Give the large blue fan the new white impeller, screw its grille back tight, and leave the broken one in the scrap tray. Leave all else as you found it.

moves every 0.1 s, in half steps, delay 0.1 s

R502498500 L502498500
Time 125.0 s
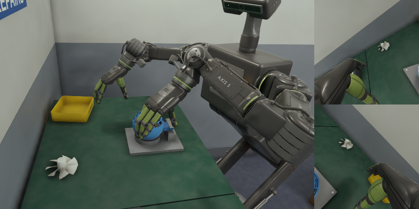C527 R462611479500600500411500454096t515488623i521606624m504606625r487607622l472604602e488585564 L506595403500600500589500546096t515512623i521394624m504394625r487393622l472396602e577568359

hold
Ri501500500r500489501l500498501
Ri502500500m501500500r500458494l502476507
Rm502500500r502436467l506446496
Rm502500500r503447447l507438468
Ri501500500r502475452l504460454
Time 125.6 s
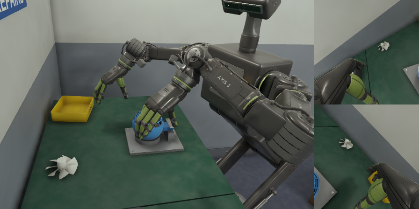C527 R462611479500600500411500454096t515488623i523605624m505606625r488565615l474579609e488585563 L506595403500600500589500546096t515512623i521394624m504394625r487393622l472396602e577568359

hold
Rl501500485
Rr500500498l501500497
Rr500500499l501500498
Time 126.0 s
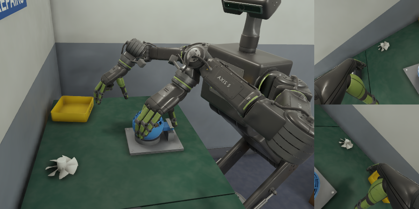C527 R462611479500600500411500454096t515488623i524605624m506606625r490540567l478539564e488585563 L506595403500600500589500546096t515512623i521394624m504394625r487393622l472396602e577568359

Li501500500r500511501l500502501
Rl500500498 Li502500500m501500500r500542494l502524507
Rl500500498 Lm502500500r502564467l506554496
Li502500500r503553447l507562468
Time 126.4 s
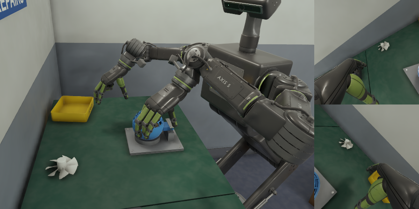C527 R462611479500600500411500454096t515488623i524605624m506606625r490540566l478539561e488585563 L506595403500600500589500546096t515512623i522395624m504394625r487420621l473409608e577568359

Lr502525452l504540454
Ll502514464
Lr500500493
Rt500501500i500499500m500499500 Lt500499500i500501500m500501500r500500498l501499493
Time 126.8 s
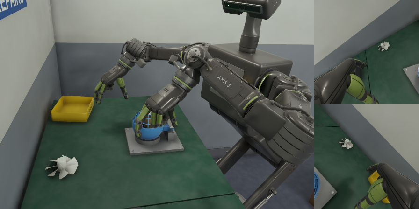C527 R462611479500600500411500454096t515488623i524605624m506606625r490540566l478539560e488585563 L506595403500600500589500546096t515512623i524395624m506394625r490460568l478462565e577568359

R492498502t500512501i500485501m500488500 L502498510500508500500t500488501i500515501m500512500
R478498502 L500498524500518500500r500500499
R460498503t500514501i500487500m500488500 L495498550500528500500t500485501i500513500m500512500
R446498505t500511500i500489500m500488500 L490500578500536500500t500488500i500511500m500512500
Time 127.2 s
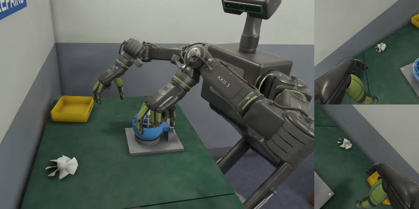C527 R459611479500600500411500454080t515498624i524592625m506596625r490540566l478539560e488585563 L506595407501600500592500538080t515501624i524408625m506404625r490460566l479461559e576568359

R438498507t500512500i500488500m500488500 L490500596500538500500t500487500i500510500m500512500
R436498507t500513500i500488500m500488500 L490500602500538500500t500494500i500505500m500511500
R438496505t500510500i500495500m500490500 L488502604502538502500t500495500i500504500m500505500
R440496505t500504500i500497500m500495500 L490504604502540502500t500496500e443500543
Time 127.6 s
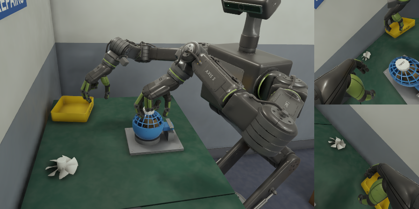C527 R445611480501600500411500454052t515513624i524578625m506582625r490540566l478539560e487585562 L503596427501600499599499510057t515489624i524418625m506418625r490460566l479461559e566568365

R440496505t500502500m500496500 L490504600500540500500t501484498i499509499m500506498r500499498l500500498e447494543
R438498505t500503500i500497500r500500499l501500499 L490504596500538500500t500495500i500503500m500504500r500500499l500501500
R446498503t501514498i499492499m500493498r500500497l501500497 L492502580502536500500t500502500i500499500m501500500r500500501l500500501
R458498503t500505499i500497499m500497499r500500499l500500499 L495502554502530500500r500500501
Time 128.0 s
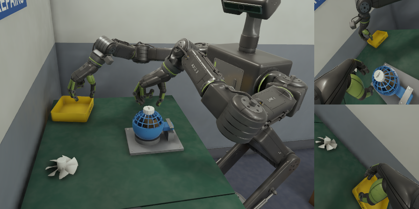C527 R431611481501600500411500454044t515517624i524576625m506577625r490540566l479539560e485585558 L500597449501600499598499481042t516480624i523424625m506422625r490460565l478461559e554568375

R476496500t500498500i500502500m500501500r500500501 L499500526502538502500m500498500
Rl500500501 L504498508502556502500
L504498498502576500500
R502496500 L502498498500590500500
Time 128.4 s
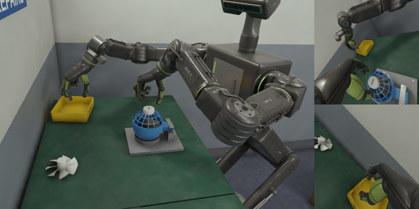C527 R426611481500600500411500454043t515518624i523576625m506576625r490540566l478539559e484585555 L499597455501600500585499447051t515486624i524420625m506420625r490460566l478461560e551571377

L500498500500598502500
L500498500500600502500
L502498500500602502500
L504498498500602502500
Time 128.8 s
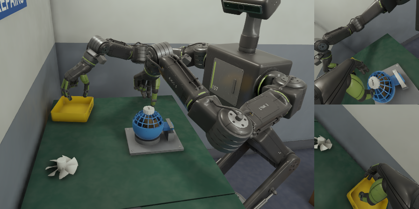C527 R425611481500600499411500454044t515518624i523576625m506576625r490540566l478539559e484585556 L499597455501600499529499404051t515486624i524420625m506420625r490460566l478461560e549578379

R504498500502500500500 L504498498502592500500
L502498500500576500500e467486549
R504496498 L502498500500548502500
L504498498500520502500
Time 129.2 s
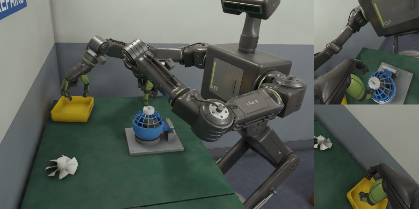C527 R426611481500600500411500454044t515518624i523576625m506576625r490540566l478539559e484584555 L499597455501600500467500406051t515486624i524420625m506420625r490460566l478461560e541578390

L504498498
hold
hold
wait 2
R504496498 L504496498
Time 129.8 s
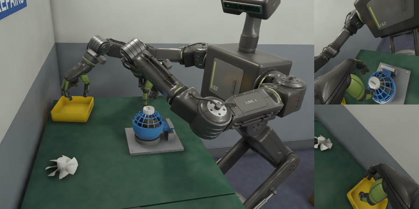C527 R426611481500600500411500454044t515518624i523576625m506576625r490540566l478539559e484584555 L499597455500600500463500407051t515486624i524420625m506420625r490460566l478461560e540578391

hold
hold
hold
L502512500t500498500
L500526498t500492500i500503500m500503500r500500499l501500499
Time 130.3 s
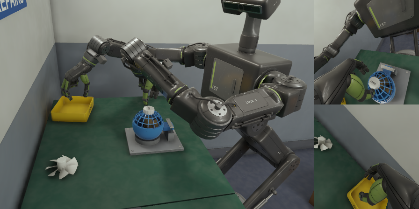C527 R426610481500600500411500454044t515518624i523576625m506576625r490540566l478539559e484584555 L499597455500600500463500407051t515486624i524420625m506420625r490460566l478461560e540577391

L500536498t500498500i500502500m500502500r500501500e504518496
L502538498t500491499i500504499m500504499r500500499e504514494
L504530500t499500500i500503500m500503500r500500501e502514498
L504520500500500500500t501489498i500505499m500505499r500499499
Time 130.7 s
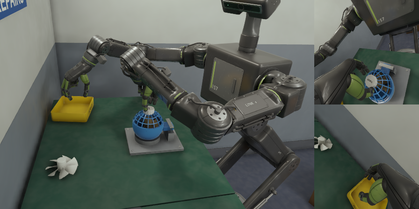C527 R426610481500600500411500454044t515518624i523576625m506576625r490540566l478539559e484584555 L499604454500600500463500407044t515482624i524423625m506422625r490460566l479461559e541581390

L502508500t502480496i499510499m500509498r500500497l500500497
Lt500502501i500500501m500500501r500500501l500500501
Lt500505501r500500501
L504500502t500496500i500502500m500501500l500500502
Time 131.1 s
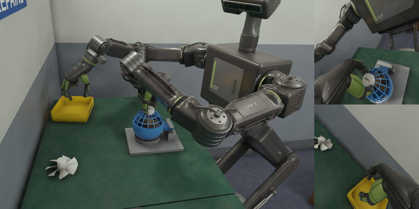C527 R426610481500600500411500454044t515518624i523576625m506576625r490540566l478539559e484584555 L499607454500600500463500407035t515477624i523427625m506426624r490460564l479461558e541582390

R502496500 Lt502475493i499512497m500512496r500499498l500500498
Lt504459484i498521494m500520493r500500497
Lt505456480i498522493m499520492
L504496500500496500500t505456480i498522493m499520492r500500497l501499497
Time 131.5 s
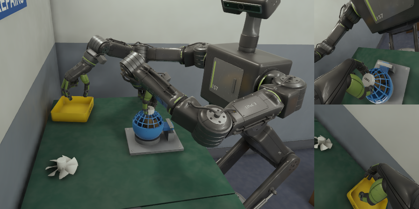C527 R426610481500600500411500454044t515518624i523576625m506576625r490540566l478539559e484584555 L499608454500600500463500407034t516477624i524429625m506428624r490459564l479461558e541583390

L504496500500474500500r500500497
L504496502500446500500i497522493
L502496502500418500500t507458482i496521494m500520493r500500497l500500498
L500496502500400500500t510461484i496518495m500519494l500500498
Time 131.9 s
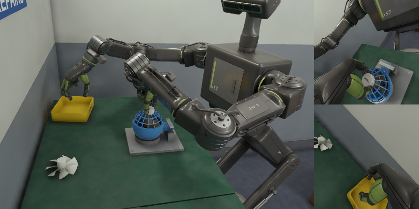C527 R426610481500600500411500454044t515518624i523576625m506576625r490540566l478539559e484584555 L499608454501600499482499402032t511476624i525430625m506428624r490460561l479460555e544583386

L498496500500396502500t512465487i496515496m500517495r500499497l500500498e543482447
L500496500500400502500t511470490i497513497m499514496r500499497l500499498
R502498500 L502498500502402500500t507474492i498512497m499512497l500499498
L504498500502402500500t504475493i498512497m500510497r499499498e500498500
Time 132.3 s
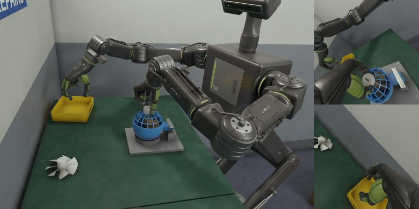C527 R426610481500600500411500454044t515518624i523576625m506576625r490540566l478539559e484584555 L499607454500600499552499415033t516477624i524429625m506429625r490459558l479460553e552580376

L504498500500400500500t502476493i498512497l500499499
L502498500500394498500t502471491i498515496m500512496r499498499
L502498500500392498500t503467488i498517495m500514495e455462551
L504498500500392500500t504463486i497518495m500516494e451442565
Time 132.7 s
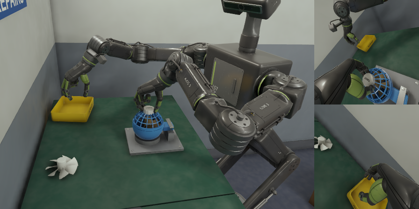C527 R426610481500600500411500454044t515518624i523576625m506576625r490540566l478539559e484584555 L499607454501600500596499473033t517477624i524429625m506429625r490458556l478458551e550577378

L504500500498392500500t504462485i497519495e454410573
L502500500498392498500m500517494e464386583
L502500498498390498500e476380596
L502500498500390498500e478420596
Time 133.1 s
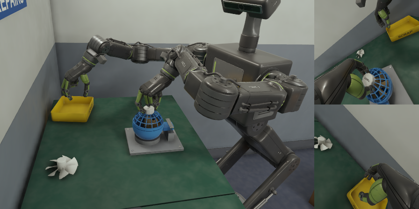C527 R426610481500600500411500454044t515518624i523576625m506576625r490540566l478539559e484584555 L499607455500600500586500551033t516477624i524429625m506429625r489457556l478458551e541559393

L502500498500392498500t505463485i497518494m499516494e478462588
L502500496500392500500t504464487i497517495m499515495e480484580
L504500496500392500500t504465487e485494568
L504500496500392498500t504465487e489492564
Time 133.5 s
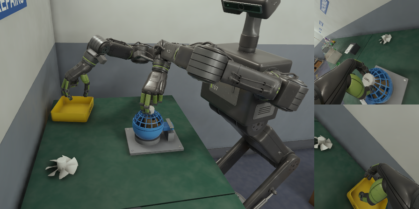C527 R426611481500600500411500454044t515518624i523576625m506576625r490540566l478539559e484584555 L499607455500600500523500597033t516477624i524429625m505429624r489457556l478458551e537547412

L504500498500404498500t504466487m501514495e495488554
L506500498500422498500t503468489i498515496m501513496e505468554
L506500498500448500500t501484496i499507498m500506498e513458548
L504500498500476500500t499500500i500499500m499500500
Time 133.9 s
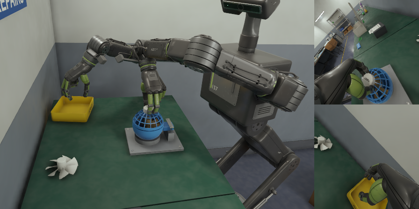C527 R426610481500600500411500454044t515518624i523576625m506576625r490540566l478539559e484584555 L499606455500600500454501589033t517477624i523429625m506430624r489457556l478458551e536543424

Lt500502500i500498500m499498500
Lt500504500i500496500m500496500
Lt500508499i500492500m500492500r500502502l500501502
Li500495500m501494500r500501504
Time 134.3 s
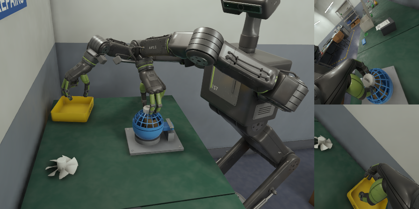C527 R426610481500600500411500454044t515518624i523576625m506576625r490540566l478539559e484584555 L499607454500600499445501583039t516481625i524427625m505427625r489457556l478458551e537540427

Lt499504500m501497500r500502507l501502506
Lt499499500l501501503
Lr500500504l501502504
Lr500500502l501501503
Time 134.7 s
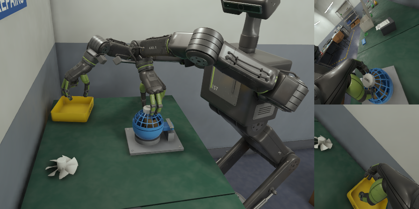C527 R426610481500600500411500454044t515518624i523576625m506576625r490540566l478539559e484584555 L499607454501600499445501584050t515487624i524422625m506422625r490459562l478460556e537540427

Lr500500502
Lr500500502l500500502
Lr500500502
L504498498500516500500l500500501
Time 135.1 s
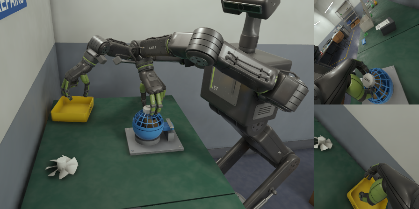C527 R426610481500600500411500454044t515518624i523576625m506576625r490540566l478539559e484584555 L499607455501600500445501584048t515485624i524422625m506422625r490459565l479461559e537540427

L504498498500542500500r500501501e496514476
L504498500502568500500e491530454
L502498498502590500500
L502498498500602502500e509502448
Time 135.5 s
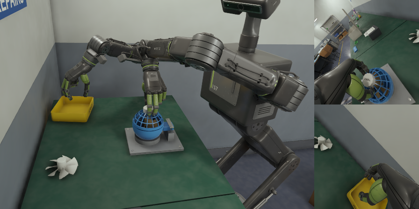C527 R426610481500600500411500454044t515518624i523576625m506576625r490540566l478539559e484584555 L499607455501600500480500598048t515485624i524422625m506422625r490460566l479461560e536543421

L504498500500604502500e511508438
L502498500502604500500
L502498498500602500500
L502498498500604500500
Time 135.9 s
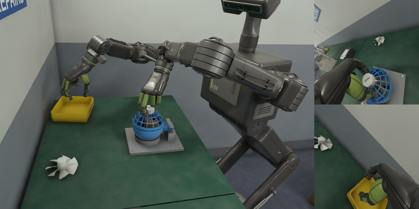C527 R426610481500600500411500454044t515518624i523576625m506576625r490540566l478539559e484584555 L499607454501600500555499583048t515485624i524422625m506422625r490460566l479461560e539543408

L502498500500604500500e540508415
L502498500502604500500
L504498500502604500500e548528411
L504496498502600502500
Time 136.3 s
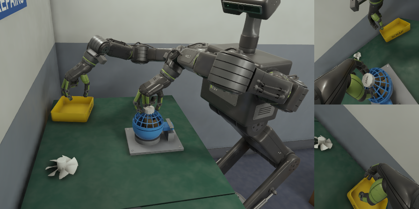C527 R426610481500600500411500454044t515518624i523576625m506576625r490540566l478539559e484584555 L499607455501600500598499520048t515485624i524422625m506422625r490460566l479461560e548545390

L502498498500598502500
L502500498500594500500
L500498498502588500500
L500498498502584500500
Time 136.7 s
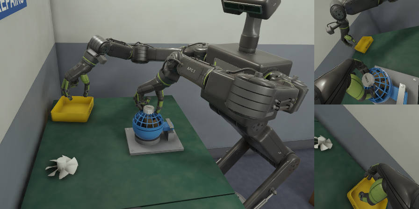C527 R426610481500600500411500454044t515518624i523576625m506576625r490540566l478539559e484584555 L499607454501600499586499450048t515485624i524422625m506422625r490460566l479461560e556554376

L500496500500582500500e490560494
L500498500500582502500e474586509
Re500492502 L502500498500588500500
L504500496500598500500e455556541
